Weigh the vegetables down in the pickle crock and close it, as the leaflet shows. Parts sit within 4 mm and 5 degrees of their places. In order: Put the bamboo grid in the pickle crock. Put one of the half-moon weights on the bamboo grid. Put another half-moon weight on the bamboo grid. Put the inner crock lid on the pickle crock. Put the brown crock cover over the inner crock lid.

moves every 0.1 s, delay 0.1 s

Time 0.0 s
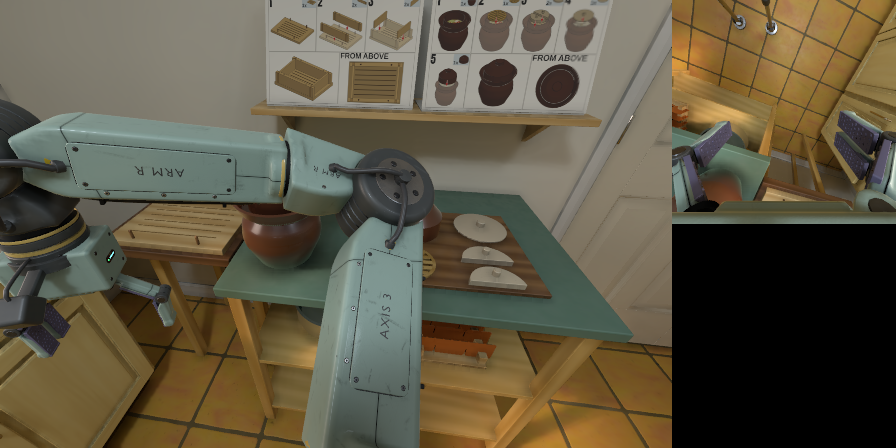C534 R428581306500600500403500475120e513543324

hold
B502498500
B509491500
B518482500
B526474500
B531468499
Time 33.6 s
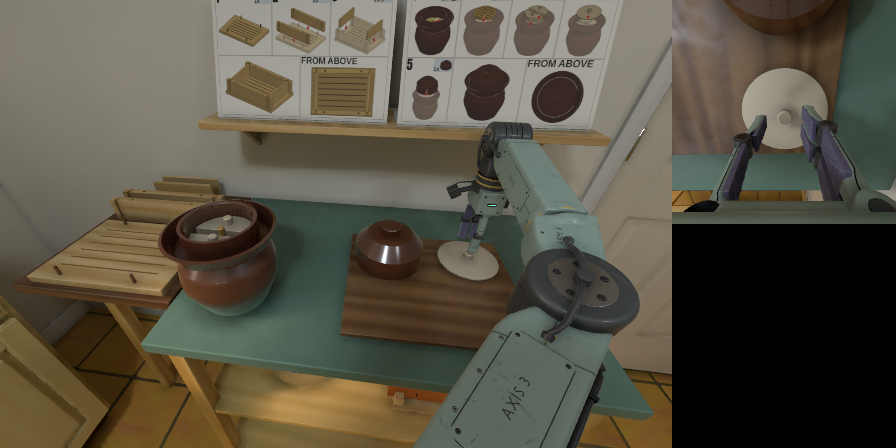C534 R583609389499600500513500599044e563564303

R501506501
R499502501500500500500
hold
hold
R500500500
R500501500
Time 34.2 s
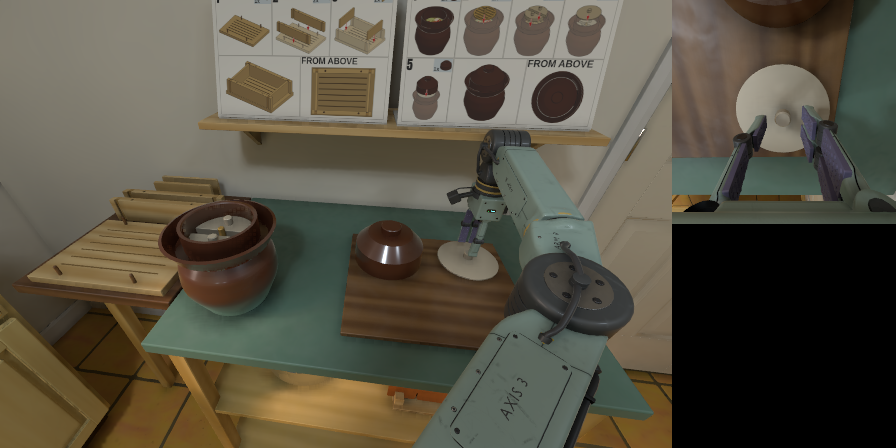C534 R584611390500600500513500599044e563565303

R501507499
R502514498
R502517498
R501514499500500500460
R500508500500500500460
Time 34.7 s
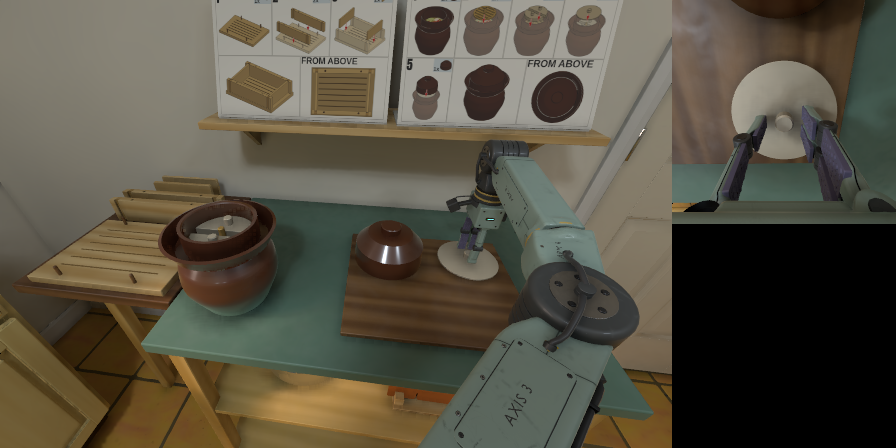C534 R584617389500600500513500599044e565568302

R500504500500500500460
R500501500500500500462
R500500500
hold
hold
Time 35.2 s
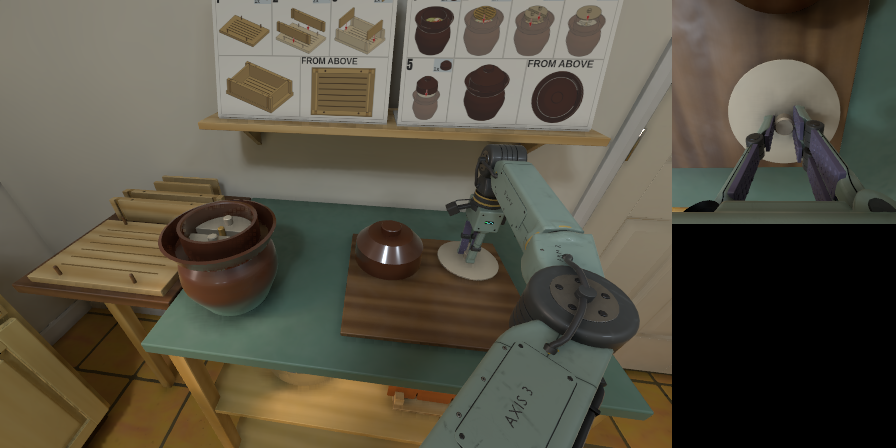C534 R584618389500600500513500599023e565568302

R499490500
R498479500
R490463497
R481453493
R470450490500502500500
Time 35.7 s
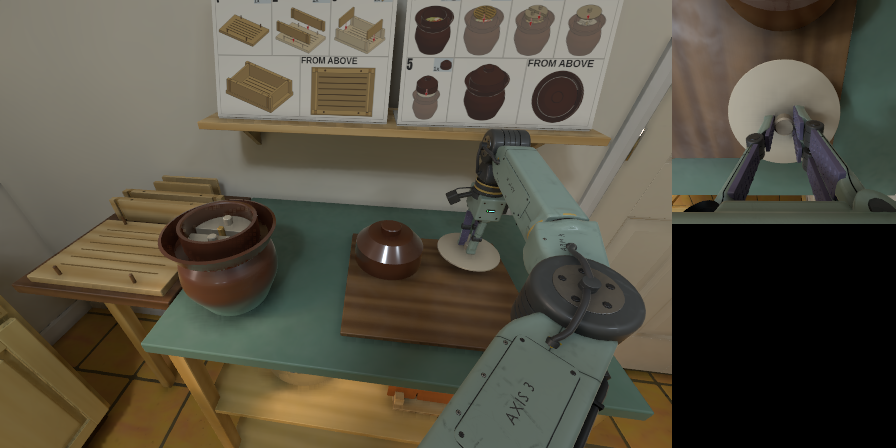C534 R580605388500600500513500599023e564562300

R461455488500503500500
R453461488500503500500
R450467488500503500500
R447471489499503501500
R445475490499503501500
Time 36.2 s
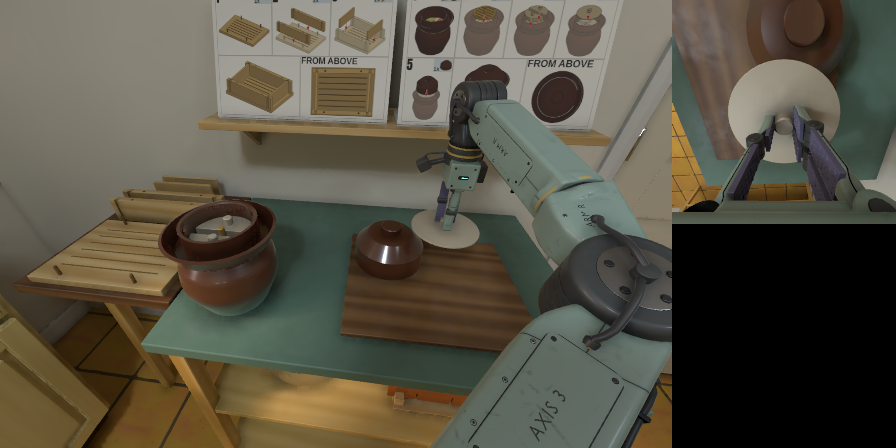C534 R556585381501600500519500598023e564551295

R441477491500504501500
R441480492500504500500
R441482492500503501500
R439483493500503501500
R442484493500504500500
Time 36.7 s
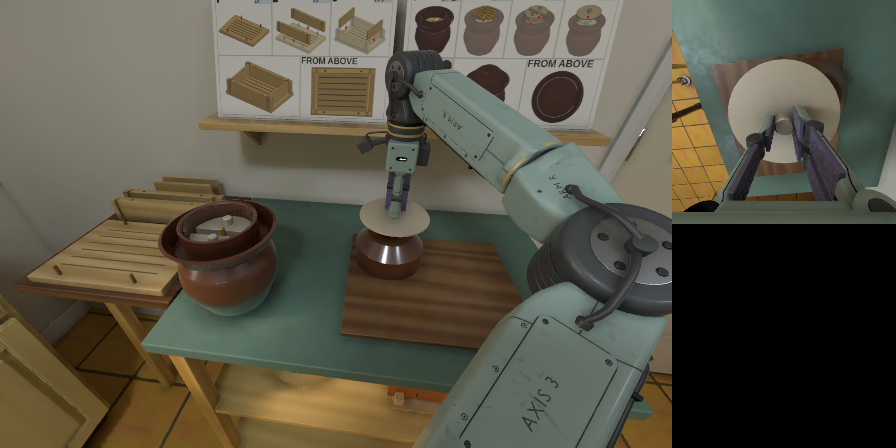C534 R524575377500600500525499597023e558544298

R440483492499504500500
R441483492500503501500
R441484492500503501500
R440484492500503501500
R441485492500503500500
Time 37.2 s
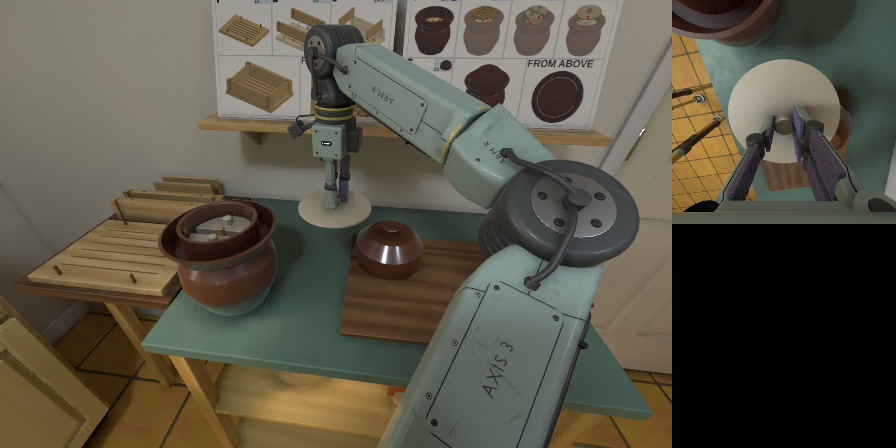C534 R492567372500600500531500595023e545537306

R440487492500504500500e468495519
R440489492500504500500e466499521
R441492492500503501500
R440493492500502501500
R442496492500502500500
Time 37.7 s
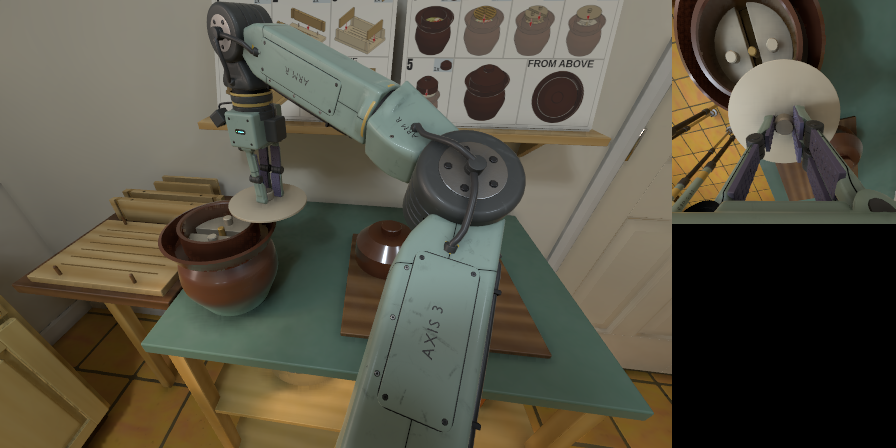C534 R460562368500600499537501593023e525534315

R447498493501501500500
R460501495
R475504497
R489505499
R496505499
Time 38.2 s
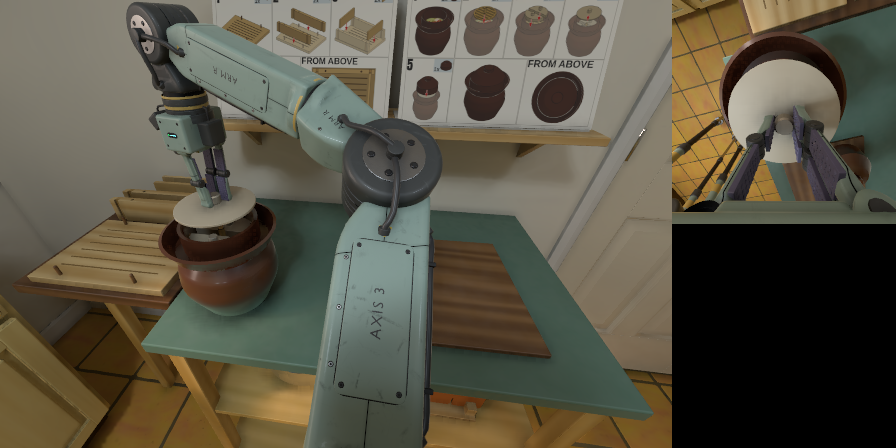C534 R441564365500600500538500593023e512533319

R500504500
R501503500
hold
hold
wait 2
R500503500
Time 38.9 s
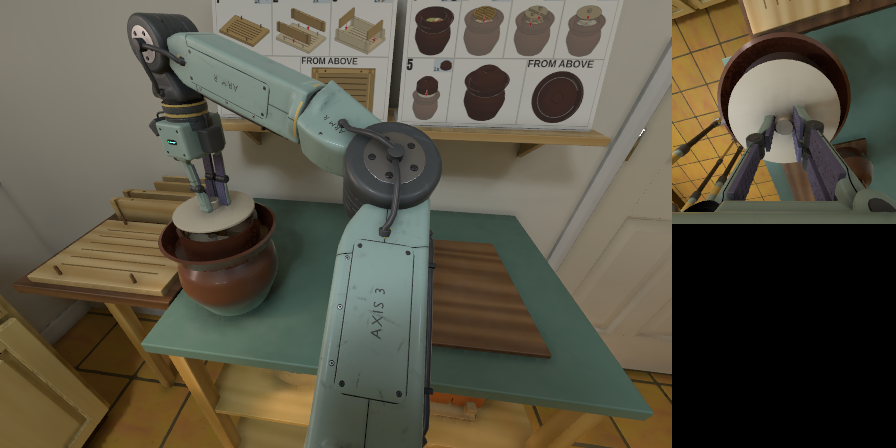C534 R441566365500600500538500593023e513534319

R500508499
R501511499
R501510500
R500507500
R500505500
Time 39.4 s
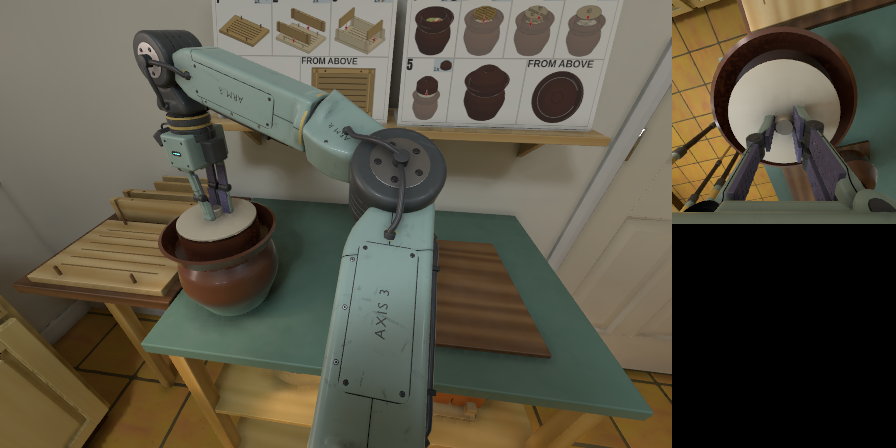C534 R441571365500600500538500593023e515536320

hold
hold
R500501500500500500517
hold
R500500500
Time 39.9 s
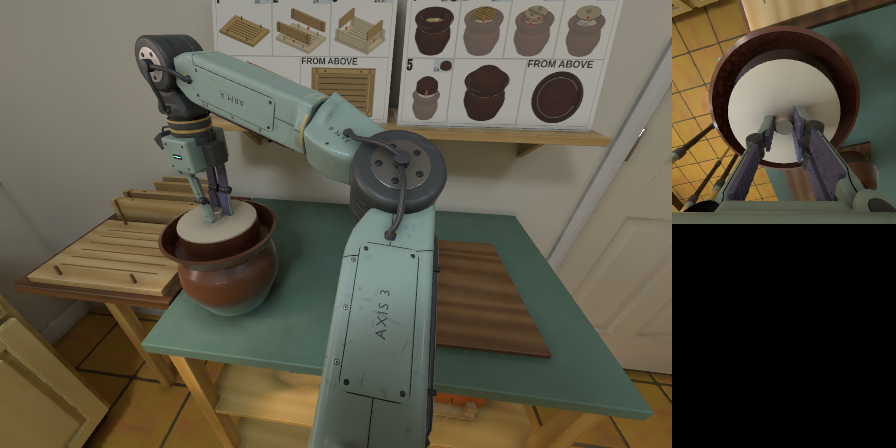C534 R441572365500600500538500593027e515536320

R500498500
R500489500
R503481500500500500532
R512480502
R524485505500501500500
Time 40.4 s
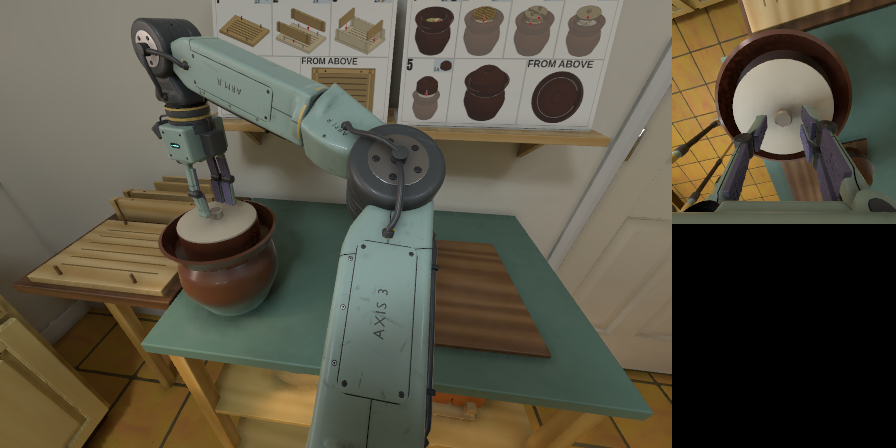C534 R444565366500600500538500593050e515534319

R538495510501502502500
R551504514502504503500
R557511516502505503500
R559514517502505503500
R559515518502506503500
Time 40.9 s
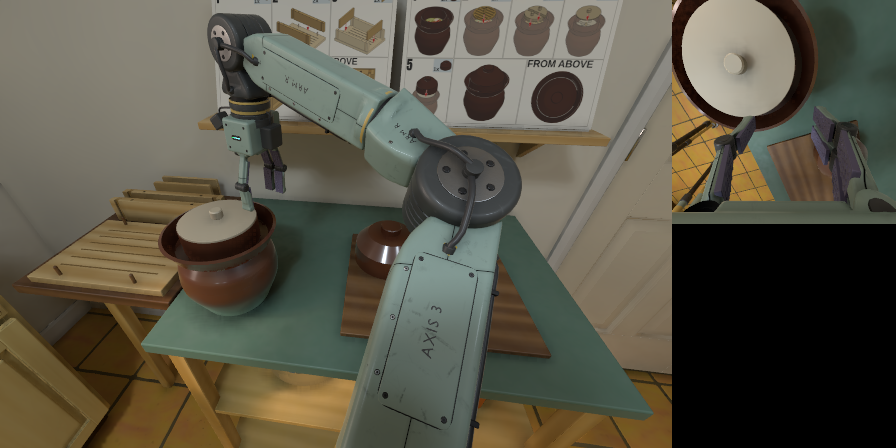C534 R470567373495600504544499590072e535537313

R558515518502506504500
R558516518502505504500
R558517518502505503500
R558518519502506503500
R558517519503506504500
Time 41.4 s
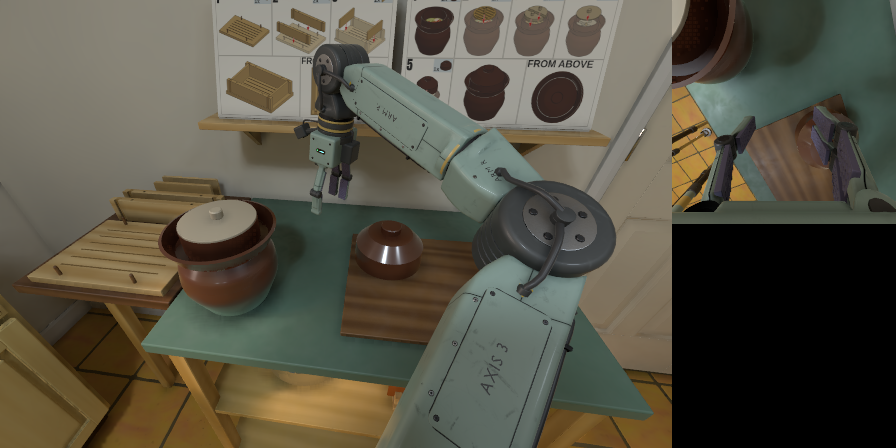C534 R501576383489599508554499584072e552546306

R558517518503506504500
R556517517502505503500
R551520516501504502500
R544523514501503501500
R530524509
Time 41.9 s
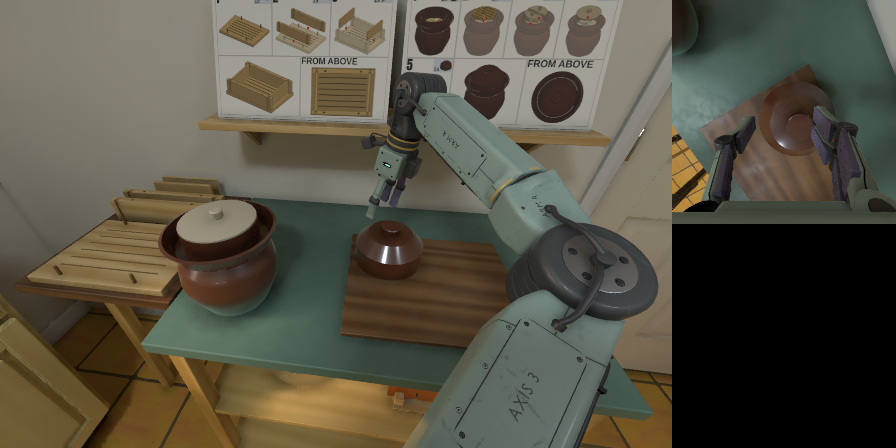C534 R530587392484598512561500580072e561556302

R513521504501500500500
R504514502
R501507501
R500502500
hold
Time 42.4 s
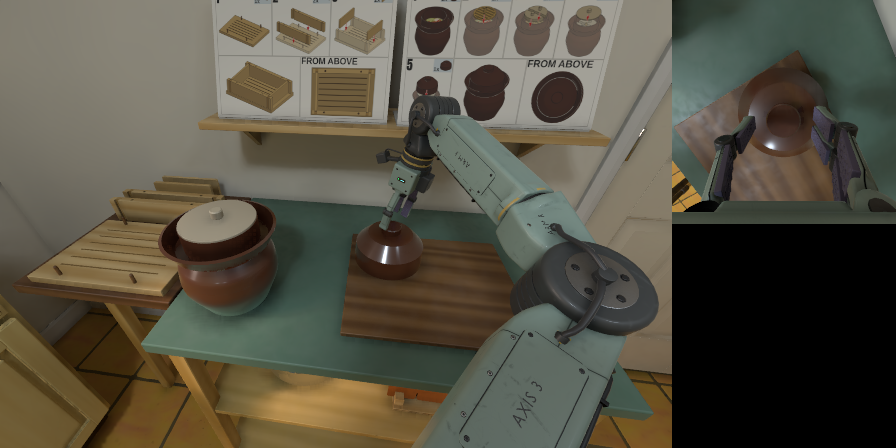C534 R534593394483598513561500580072e563559301

hold
hold
R501506499
R502512498
R501513498
R499511500500500500460
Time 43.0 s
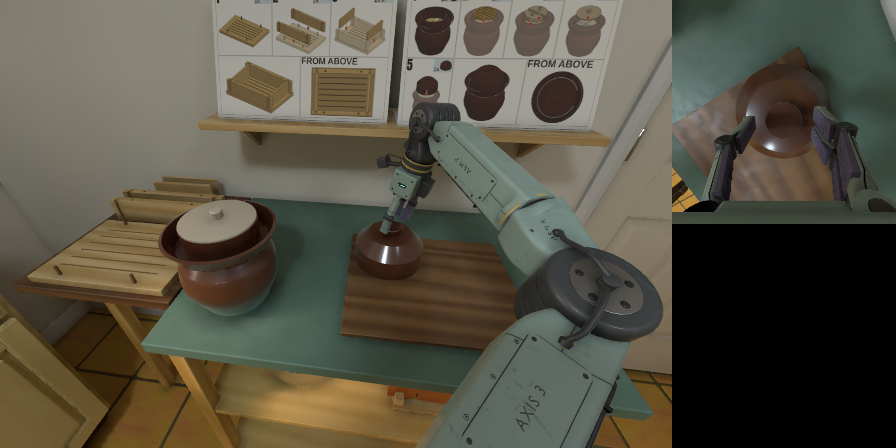C534 R534597393484598513561500580072e564561300

R498507501500500500460
R499504501500500500460
R500501500500500500460
R500500500500500500460
R500500500500500500460
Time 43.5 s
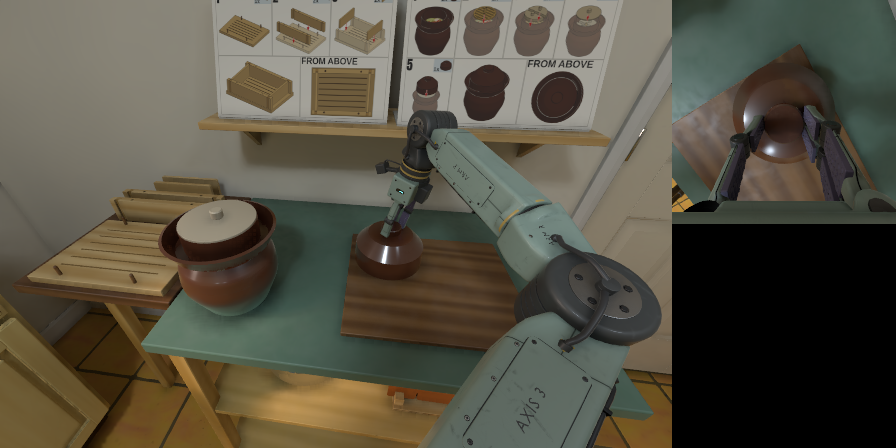C534 R534599393484598513561500579049e564562300

R500500500500500500490
R500500500500500500490
R500500500500500500490
hold
hold
